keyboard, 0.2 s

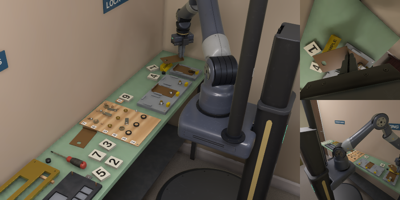R 187 931 1791, 0 100 0, 92 0 38, 2. Base. Camera 1008, 1 57 82, 100 -2 0

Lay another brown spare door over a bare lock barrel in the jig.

> a15 s24 q19 x2
